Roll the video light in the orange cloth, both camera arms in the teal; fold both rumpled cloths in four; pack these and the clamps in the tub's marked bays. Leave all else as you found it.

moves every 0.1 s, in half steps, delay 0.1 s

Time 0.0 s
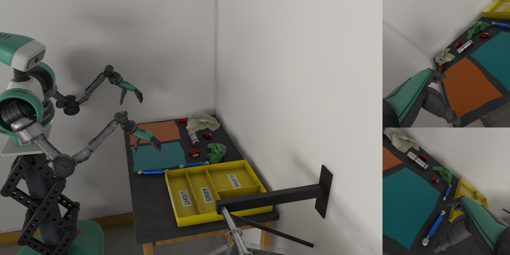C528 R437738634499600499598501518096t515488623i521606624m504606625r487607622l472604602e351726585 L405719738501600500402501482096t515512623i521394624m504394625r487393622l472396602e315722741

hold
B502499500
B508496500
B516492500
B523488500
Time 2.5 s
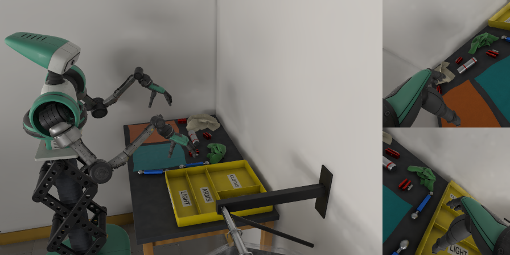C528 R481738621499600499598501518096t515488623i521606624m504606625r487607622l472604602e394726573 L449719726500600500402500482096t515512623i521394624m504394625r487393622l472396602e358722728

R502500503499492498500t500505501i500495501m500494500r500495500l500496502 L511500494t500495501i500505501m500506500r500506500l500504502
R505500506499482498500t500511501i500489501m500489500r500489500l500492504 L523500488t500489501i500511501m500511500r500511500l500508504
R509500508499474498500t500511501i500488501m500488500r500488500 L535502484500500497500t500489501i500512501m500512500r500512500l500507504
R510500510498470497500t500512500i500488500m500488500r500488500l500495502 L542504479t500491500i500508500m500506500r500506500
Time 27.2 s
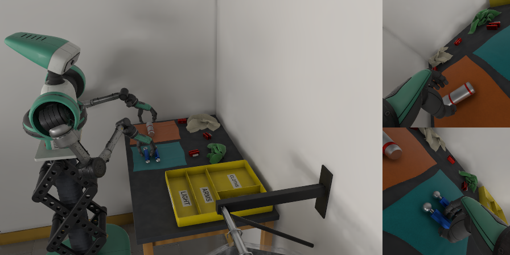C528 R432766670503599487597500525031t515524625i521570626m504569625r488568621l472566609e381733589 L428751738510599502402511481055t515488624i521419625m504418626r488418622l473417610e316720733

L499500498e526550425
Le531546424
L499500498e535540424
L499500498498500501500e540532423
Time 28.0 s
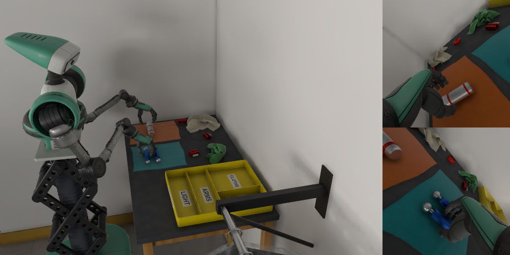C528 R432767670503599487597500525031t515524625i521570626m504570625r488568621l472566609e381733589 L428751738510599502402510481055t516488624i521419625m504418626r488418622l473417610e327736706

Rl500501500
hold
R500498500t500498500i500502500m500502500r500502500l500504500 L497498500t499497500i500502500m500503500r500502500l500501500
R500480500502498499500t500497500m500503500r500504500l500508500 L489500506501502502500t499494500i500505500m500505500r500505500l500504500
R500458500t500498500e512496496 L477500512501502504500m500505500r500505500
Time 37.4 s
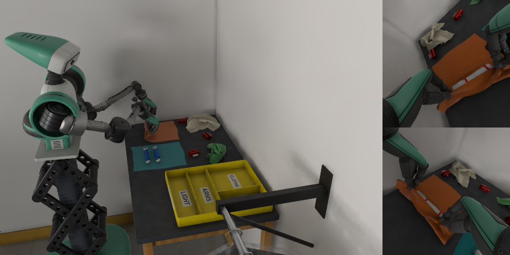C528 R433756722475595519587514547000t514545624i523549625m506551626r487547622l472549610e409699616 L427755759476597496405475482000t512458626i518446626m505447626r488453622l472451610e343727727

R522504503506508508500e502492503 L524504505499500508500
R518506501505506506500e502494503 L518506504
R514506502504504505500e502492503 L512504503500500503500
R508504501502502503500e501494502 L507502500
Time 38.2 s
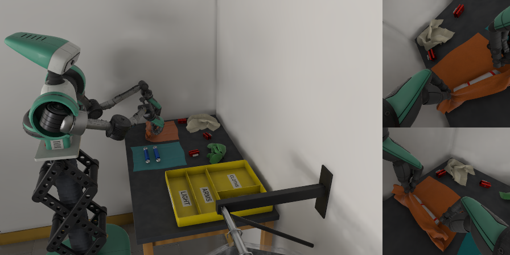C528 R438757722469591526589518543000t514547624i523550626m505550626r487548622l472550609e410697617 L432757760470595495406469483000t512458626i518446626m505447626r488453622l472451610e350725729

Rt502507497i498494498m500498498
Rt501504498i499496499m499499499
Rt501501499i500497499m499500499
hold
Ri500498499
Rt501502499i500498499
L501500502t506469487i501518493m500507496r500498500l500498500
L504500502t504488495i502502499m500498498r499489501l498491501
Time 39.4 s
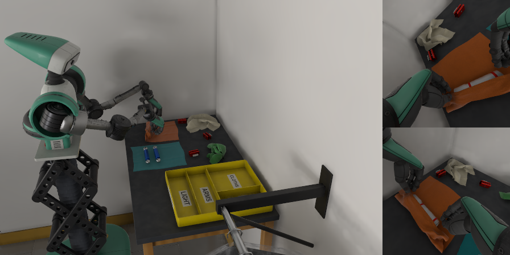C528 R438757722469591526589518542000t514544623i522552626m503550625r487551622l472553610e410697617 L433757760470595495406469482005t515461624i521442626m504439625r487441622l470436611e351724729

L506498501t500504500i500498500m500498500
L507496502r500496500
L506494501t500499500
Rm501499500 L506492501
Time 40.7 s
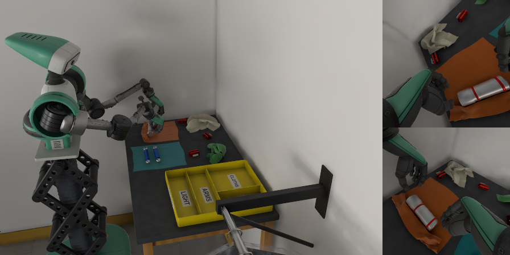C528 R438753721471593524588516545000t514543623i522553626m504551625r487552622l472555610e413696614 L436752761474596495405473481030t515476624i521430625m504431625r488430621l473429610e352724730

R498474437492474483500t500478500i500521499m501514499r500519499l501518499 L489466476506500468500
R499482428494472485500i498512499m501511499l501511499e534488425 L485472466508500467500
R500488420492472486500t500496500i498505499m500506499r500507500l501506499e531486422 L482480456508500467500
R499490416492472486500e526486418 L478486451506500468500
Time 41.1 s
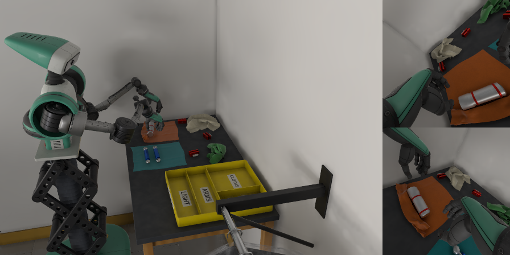C528 R438747709479597515581509559043t514516624i523577626m504573626r487575622l472576610e419693602 L435745756496600499402496481030t515476624i521430625m504431625r488430621l473429610e343729725

R501494414492472486500r500501500e520488417 L475494454504502469500
R501498414494472485500t501501500i500499500e515486416 L475498456506502471500
R501504414494472485500 L474502459504504472500
R501504414495472486500 L476502461504504475500
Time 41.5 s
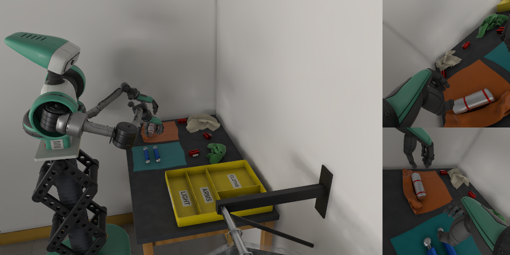C528 R439746694487599507570504571047t514515624i521578626m504577626r487577622l473580609e423691585 L432742748516599503403516482030t515476624i521430625m504431625r488430621l473429610e329734713

R500508417494474489500 L475502464503506478500e432498463
R501508424496478491500 L476502468503504480500e428488481
R502508439496482491500 L479502476502504483500e435484494
R501508454497486492500 L483502480503502488500e452486496
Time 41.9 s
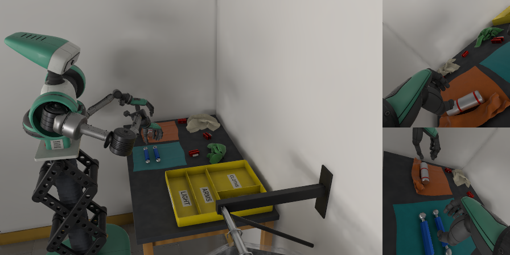C528 R439747674497600502554501584046t515516624i522577626m504577626r487577622l473580609e423689568 L427742740534594505407535486030t515476624i521430625m504431625r488430621l473429610e315734705

R501506474 L492502489501502494500e473492498
hold
hold
L500500500500500500500
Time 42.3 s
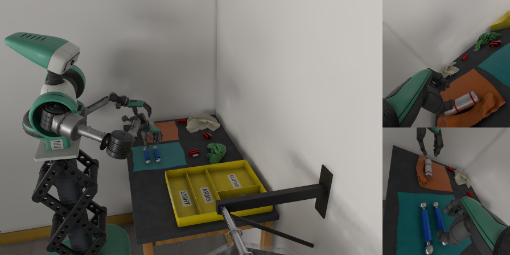C528 R439748668500600500549500587046t515516624i522577626m504577626r487577622l473580609e422687562 L425742737540592505409540487030t515476624i521430625m504431625r488430621l473429610e309732704

hold
R497498510501502502500t500505501i499494500m500494500r500495500l500495500 L498500504t500502500i500498500m500498500r500498500l500498500
R494500525501508502500 L498500511499500506500
R490500543502514503500t500505500l500495500 L498500521499498508500i500499500
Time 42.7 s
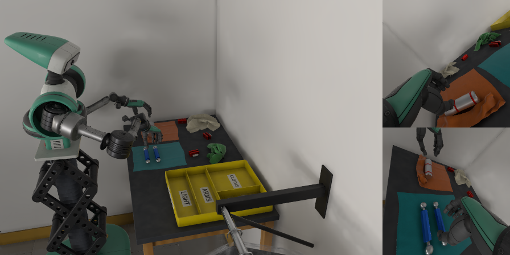C528 R439748669499600500549500587043t515517624i521576626m504576626r487576622l473578609e422688563 L425742737540592505409540487031t515476624i521430625m504430625r488430621l473428610e309732704

R484502559505520504500t500504499i500497499r500498500l500498500 L500502530497498512500
R482502566506522505500t500502500i500500499 L500508533498496514500
R482504566505524506500e499518566 L500508533498498514500
R482502563504524505500i500501500 L498512531498498514500
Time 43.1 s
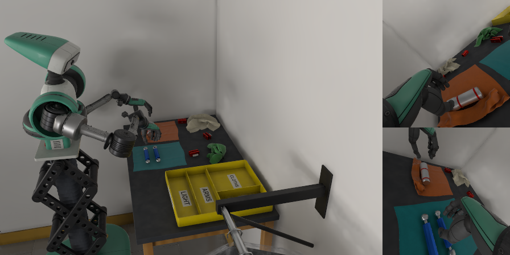C528 R436749679497600503560499580033t515523624i521570625m504571626r487572622l472574609e423692573 L424743742532595505407533485034t515478624i521429625m504429625r488428621l472427610e312732709

R484504562505524504500 L498512531498498514500
R484506562506524505500 L498516531496496515500
R483506560506524505500 L497516532496496515500
R483508560504522505500 L497518532498498514500
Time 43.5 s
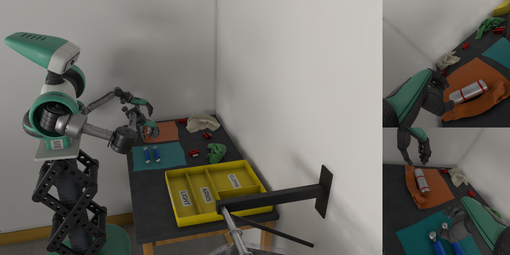C528 R434750691494600507571499570033t515523625i521571625m504571626r487572622l472574609e421696586 L424746748524597504404524484034t515478624i521429625m504429625r488428621l472427610e316731715

R485510556505522504500e481512562 L498520531498498514500
R485514556505522504500e479512558 L498526531498498514500
R485524554508520504500e475516556 L500530533498498514500
R486532551508518504500e471518552 L498536531498500514500
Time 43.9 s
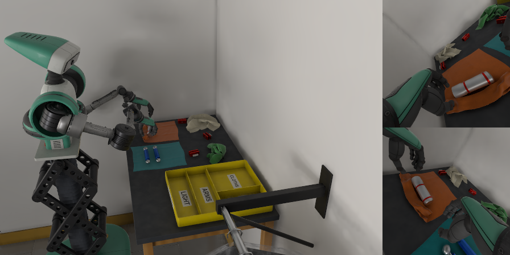C528 R430752703492599512581500558033t515523625i521571625m504571626r487572622l472574609e417699598 L423750755514599502403514482034t515478624i521429625m504429625r488428621l472427610e319729721

R488534544507516502500 L499536528498500514500
R489532538504514502500 L498534524498500511500
R492528529504510502500 L499528518499500508500
R494518519503508500500 L498518511499500506500
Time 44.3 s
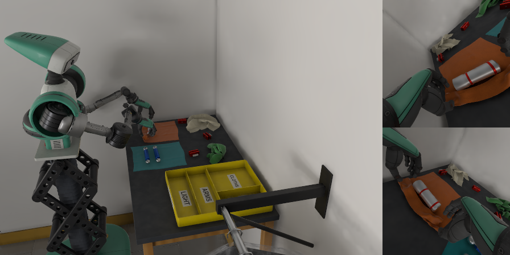C528 R428758713491598517588500547033t515523625i521571625m504571626r487572622l472574609e411702608 L423758761503600501402503481034t515478624i521429625m504429625r488428621l472427610e323728725

L499508506
hold
hold
hold
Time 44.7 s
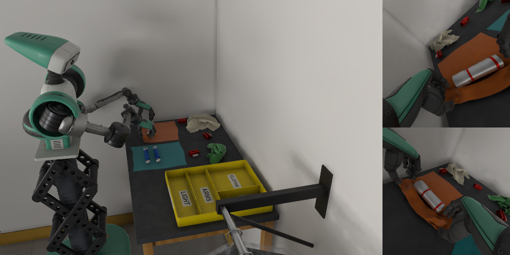C528 R427761717491598519590500543033t515523625i521571625m504571626r487572622l472574609e409703611 L422761763500600500402500481034t515478624i521429625m504429625r488428621l472427610e324727725

R504506502 L503506498
R505514504 L506514498
R506518505 L509518498
R508518504 L507518500
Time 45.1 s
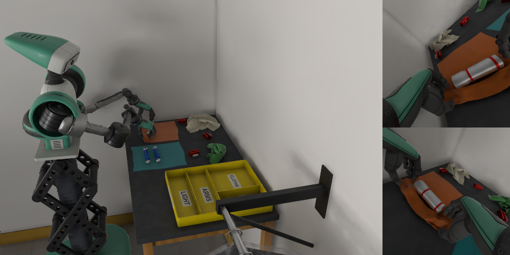C528 R427763717491598519590500543033t515523625i521571625m504571626r487572622l472574609e409704612 L423762763500600500402500481034t515478624i521429625m504429625r488428621l472427610e324728725

R508518504 L507518500
R505516504 L506518498
R504510502 L504510499
hold
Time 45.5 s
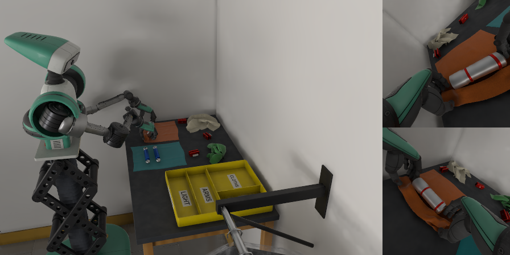C528 R429766718491598519590500543033t515523625i521571625m504571626r487572622l472574609e407704613 L424766763500600500402500481034t515478624i521429625m504429625r488428621l472427610e325728725

hold
hold
Rt500506500i500496501m500494500r500495500l500495500 Lt500495500i500505500m500504500r500505500l500504500
hold
Rt500506500i500495500m500494500r500495500l500495500 Lt500495500i500505500m500504500r500505500l500504500
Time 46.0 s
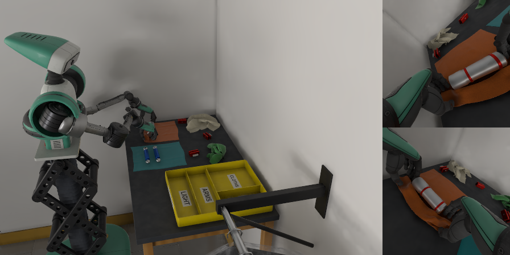C528 R429767718491598519590500543028t515525625i521569626m504568626r487569622l472571609e407705613 L425767763500600500402500481029t515475624i521431625m504431625r488431621l472429610e326728725

Rt500506500i500493500m500494500r500495500l500495500 Lt500496500i500505500m500504500r500505500l500505500
Rt500505500i500493500m500494500r500495500l500495500 Lt500496500i500505500m500504500r500505500l500506500
Rt500506500i500494500m500494500r500495500l500495500 Lt500496500i500505500m500504500r500505500l500506499
Rt500506500i500493500m500494500r500495500l500495500 Lt500496500i500505500m500504500r500505500l500506499
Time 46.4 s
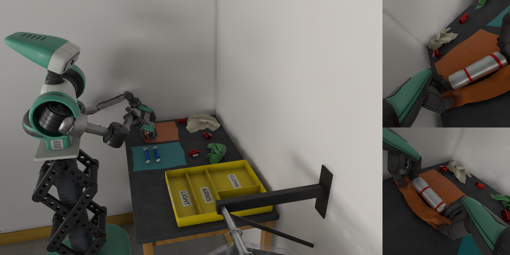C528 R429767718491598519590500543013t515532625i521561626m504560626r487563622l472565609e407705613 L425767763500600500402500481018t515470624i521438625m504436625r488437621l472435610e326728725

Rt500506500i500493500m500494500r500495500l500495500 Lt500496500i500505500m500504500r500505500l500506500
Rt500506499i500493499m500494499r500495500l500495500 Lt500496500i500505500m500504500r500505500
Rt500506499i500492499m500494499r500494500l500495500 Lt500496500i500506500m500504500r500505500l500505500
Rt500507500m500494500r500494500l500495500 Lt500496500i500506500m500505500r500505500l500506500
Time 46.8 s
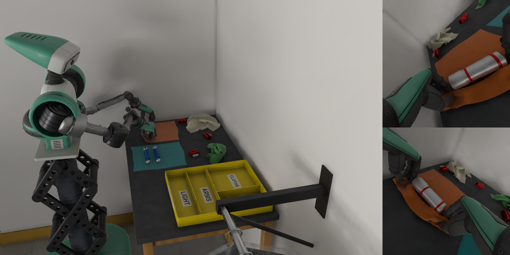C528 R429767718491598519590500543001t515538625i521554626m504554626r487557622l472559609e407705613 L425767763500600500402500481008t515465624i521444626m504441625r488443622l472442609e326728725

Ri500493499m500494500r500494500l501495500 Lt500496500i500506499m500505500r500505500l500506500
Rt500507498m500497499r500493500l501493500 Lt500495500i500506499m500505500r500505500l501506500
Rt501515495i499491497m501495497 Lt500495500i500505499m500505500r500505500
Rt501521492i499488495m501494496 Lt500494500m500505500r500504500
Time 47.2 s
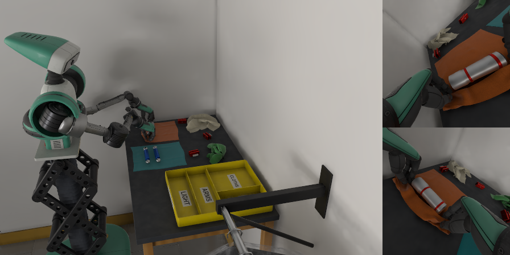C528 R429767718491598519590500543000t515538626i521552626m503551627r487548622l472551610e407705613 L425767763500600500402500481000t515462625i521449626m504447625r487450622l472450609e326728725

Rt502523491i499487495m501493497 Lt500492499m500505500
Lt500493498m500501499
Lt501486495i499509497m500503498
Lt501480492i498512495m500504497
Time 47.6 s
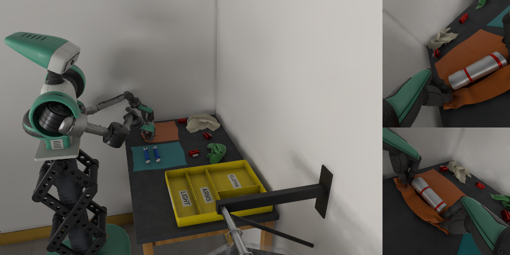C528 R429767718491598519590500543000t516540625i523551626m504550626r487547622l473549609e407705613 L425767763500600500402500481000t515462626i522449626m504450625r488453622l473451609e326728725

Lt502478492i498513495m500505498
hold
hold
hold
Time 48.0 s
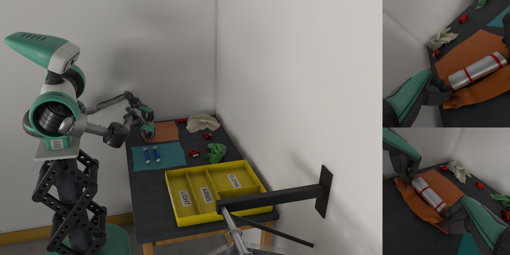C528 R429767718491598519590500543000t516540625i523551626m504550626r487547622l473549609e407705613 L425766763500600500402500481000t513454623i522451625m503450625r488453622l473451609e325728725

hold
L500494500t503489495i498508496m501502498r500498500l499498500
L500490500t503503499i500494501m500492500r499488501l497491501
L500488500t502519501i501484502m500485501r499479501l498481501
L500490500t502523501i501478500m500482500r500478500l501479500
Li499482500m500485500r501486499
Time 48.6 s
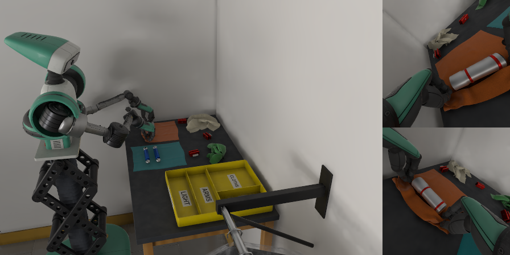C528 R429767718491598519590500543000t516540625i523551626m504550626r487547622l473549609e407705613 L425765763500600500402500481000t514460623i522446627m504443625r487441623l470441610e326728725

Li499490498l501492499
L500498500i499496499l501496499
hold
hold
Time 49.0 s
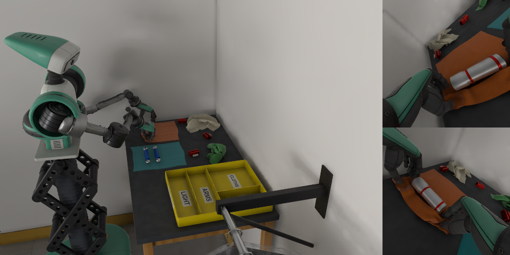C528 R429767718491598519590500543000t516540625i523551626m504550626r487547622l473549609e407705613 L425764763500600500402500481034t515478624i521429625m504428625r488428622l472426609e325728725

hold
L500500500
L500502500
L500508500
L499512498
L499514498
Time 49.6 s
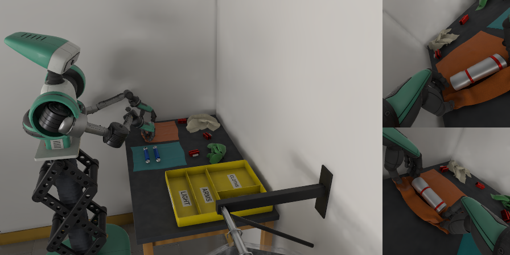C528 R429767718491598519590500543000t516540625i523551626m504550626r487547622l473549609e407705613 L425765763500600500402500481035t515478624i521428625m504428625r488427622l473425609e326728725

L499514498
L499510498
hold
hold
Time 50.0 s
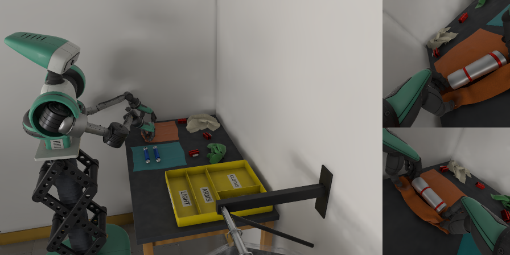C528 R429767718491598519590500543000t516540625i523551626m504550626r487547622l473549609e407705613 L424768762500600500402500481035t515478624i521428625m504428625r488427622l473425609e325728724

hold
Lt501497500i500501500m500503500r500502500l500503500
L500502500t501495500i500504500m500505500r500505500l500505500
L503502500m500505500l500505500
Lt500496500i500504500m500505500r500505500l500505500
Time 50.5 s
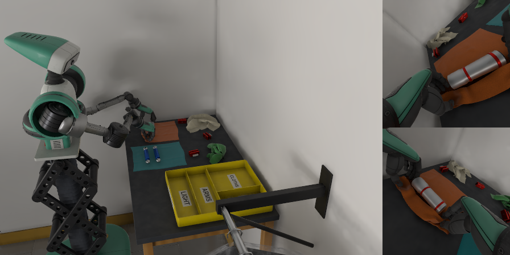C528 R429767718491598519590500543000t516540625i523551626m504550626r487547622l473549609e407705613 L424768762500600500402500481030t515476624i521430625m504432625r488431622l473429609e325728724

Lt500496500i500504500m500505500r500505500l500505500
Lt500496500i500504500m500505500r500505500l500505500
Lt500496500i500504500m500505500r500505500l500504500
Lt500496500i500504500m500506500r500505500l500504500
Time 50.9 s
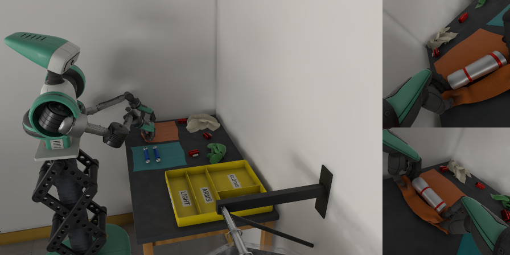C528 R429767718491598519590500543000t516540625i523551626m504550626r487547622l473549609e407705613 L425768762500600500402500481020t515472624i521435625m504438625r488437622l473435609e326728724

Lt500496500i500504500m500506500r500505500l500504500
R500500500 Lt500495500i500504500m500506500r500505500l500504500
L500504500t500495500i500504500m500506500r500505500l500504500
Lt500495500i500505500m500506500r500505500l500504500
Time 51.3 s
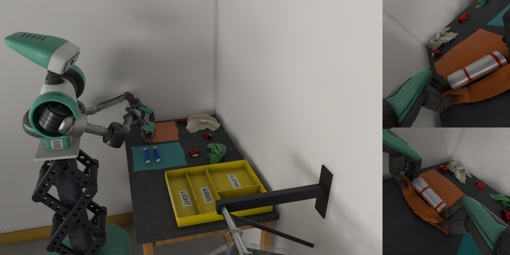C528 R429767718491598519590500543000t516540625i523551626m504550626r487547622l473549609e407705613 L425767762500600500402500481010t515468625i521440625m504445626r488443622l472440609e326728724

Lt500494500i500505500m500506500r500505500l500504500
L500502500t500494500i500505500m501506500r500505500l500505500
Lt500493499i500505500r500505500l500505500
Lt500498499i500505500r500505500l500505500
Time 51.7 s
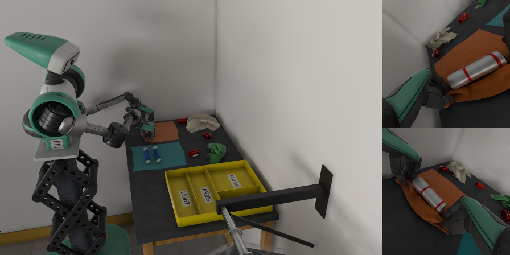C528 R429767718491598519590500543000t516540625i523551626m504550626r487547622l473549609e407705613 L425767762500600500402500481001t515464625i521446626m504450627r488449622l472445609e326728724

Li500506499m500503498l500505500
Li500506498
Lt501489498i500503499m500504498
Lt502482495i499505498m500506497
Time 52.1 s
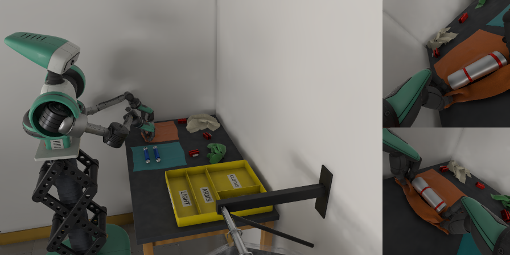C528 R429767718491598519590500543000t516540625i523551626m504550626r487547622l473549609e407705613 L425767762500600500402500481000t515466625i521450625m504451626r488453622l472451609e326728724

Lt502477492i499508496m501507496
Li499510496
L501504502
Li499510496
L503504500
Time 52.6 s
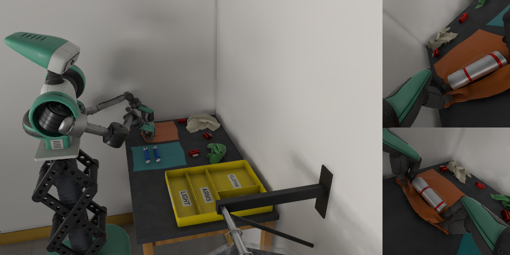C528 R429767718491598519590500543000t516540625i523551626m504550626r487547622l473549609e407705613 L425767762500600500402500481000t515463625i521449626m504450626r488454622l472451609e326728724

hold
L503502500
hold
L503504500
hold
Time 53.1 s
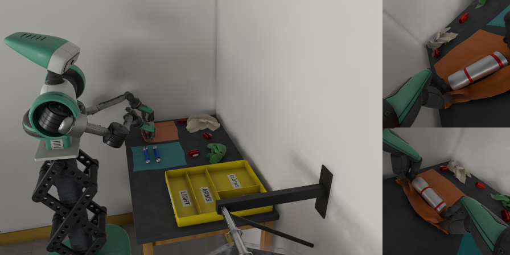C528 R429767718491598519590500543000t516540625i523551626m504550626r487547622l473549609e407705613 L425767763500600500402500481000t515463625i521449626m504451626r488454622l472451609e326728725

L503502500
hold
L503504500
hold
hold
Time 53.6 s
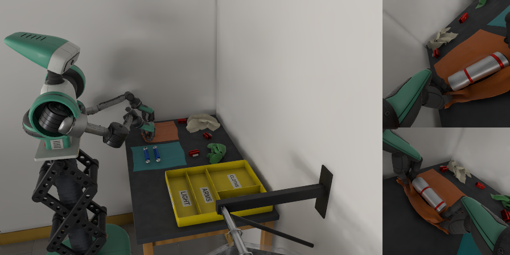C528 R429767718491598519590500543000t516540625i523551626m504550626r487547622l473549609e407705613 L426767763500600500402500481000t515463625i521449626m504451626r488454622l472451609e327728725

L501502502
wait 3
R497494500 L497496500500502500500
R497488500 L494490499
R497482500501500502500 L493480500
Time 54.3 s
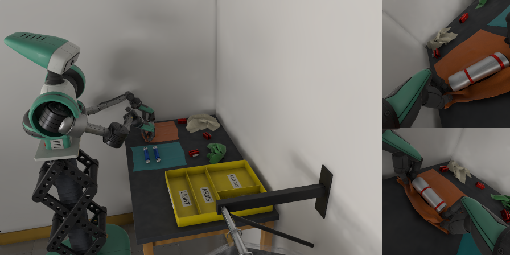C528 R429766718491598519590500543000t516540625i523551626m504550626r487547622l473549609e407705613 L426767763500600500402500481000t515463625i521449626m504450626r488454622l472451609e327728725

R498478497 L493474500
R498476497 L494472502
R500476497 L497474502
R504476499501500502500 L500474503500500503500
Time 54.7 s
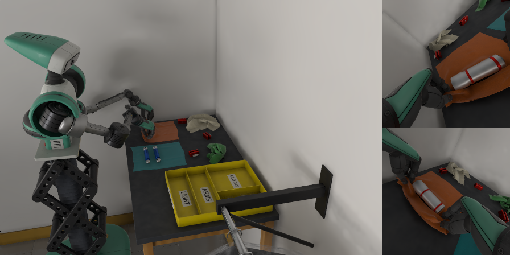C528 R428762717491598519590500543000t516540625i523551626m504550626r487547622l473549609e408704612 L424763763500600500402500482000t515462625i521449625m504450626r488454622l472451609e325727726

R507474500e514486495 L504472502499500506500
R513474500502502503500 L508472501499500506500
R517476500501502504500 L511476502499500506500
R521482502502502506500 L514482502498500507500
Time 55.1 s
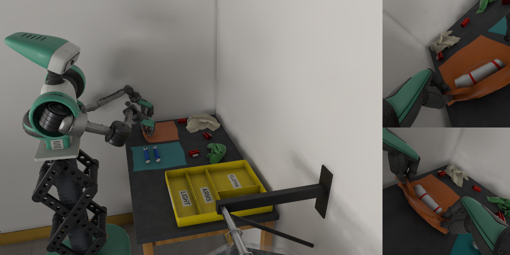C528 R430757717490597520590501543000t516540625i523551626m504550626r487547622l473549609e411702611 L425758763497600500402497482000t515462625i521449625m504450626r488454622l472451609e327726728

R521490502504502505500 L515490504498500507500
R524496502504502505500 L520494503498500507500
R525498504504504505500 L522498503499500508500
R529498506505504506500e502490506 L526498505499500508500
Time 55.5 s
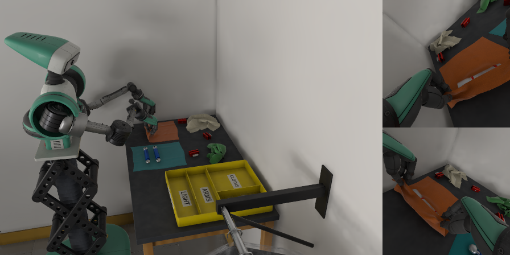C528 R434755718486597522591503542000t516540625i523551626m504550626r487547622l473549609e411701611 L428755764493600498402493482000t515462625i521449625m504450626r488454622l472451609e332725731

R529500506505504506500e505484506 L525498506499500508500
R530500503504502505500e508482507 L526498505499500508500
R527500502502502506500e506486508 L525500504499500508500
R525502504503504508500e502492509 L524502505498500507500
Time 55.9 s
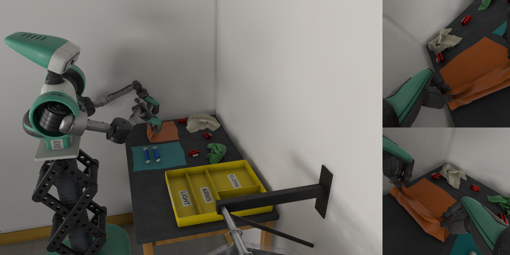C528 R440755719483595525592506540000t516540625i523551626m504550626r487547622l473549609e412698612 L433755765486599498403486482000t515462625i521449625m504450626r488454622l472451609e340722734

R524504505505504506500 L521504504498500507500
R524510505505504506500 L520508503499500506500
R522514503504504505500 L520512503500500507500
R520516503504504505500 L517516502500500507500
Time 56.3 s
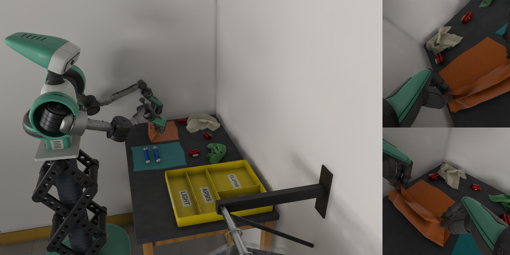C528 R444756720479594528592509538000t516540625i523551626m504550626r487547622l473549609e412697614 L437756766481598496403481482000t515462625i521449625m504450626r488454622l472451609e346721735

R516516505504504505500 L516514501499500506500
R515514504 L513514500498500504500
R510510503502502503500 L508510501
R506506501 L504506502
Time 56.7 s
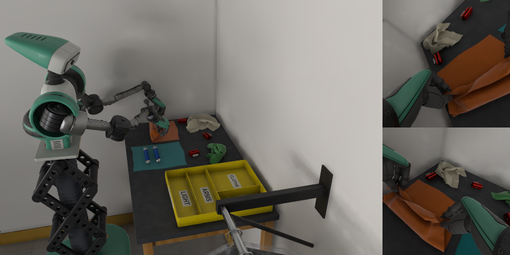C528 R448759721477592530593512536000t516540625i523551626m504550626r487547622l473549609e410697617 L440759766477597496404477482000t515462625i521449626m504450626r488454622l472451609e351719735

R502502499
hold
hold
hold
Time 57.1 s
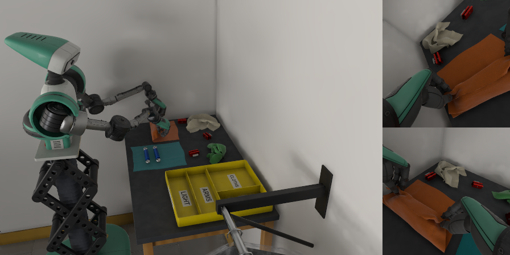C528 R449760721476592531593513535000t516540625i523551626m504550626r487547622l473549609e409698617 L441760766477597496404476482000t515462625i521449626m504450626r488454622l472451609e352719735

hold
R498506501 L499506498500500503500
R497514500 L499514498
R497520500 L500518497500500503500
R499520498 L500520497
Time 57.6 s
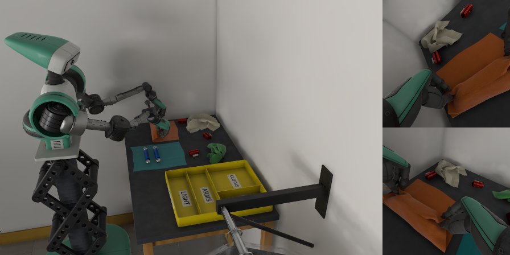C528 R448761721476592531593512535000t516540625i523551626m504550626r487547622l473549609e409698617 L441761766476597495405475482000t515462625i521449626m504450626r488454622l472451609e352719735

R497518500 L499518498500498503500
R497518500499500498500 L498518501
L500510500
hold
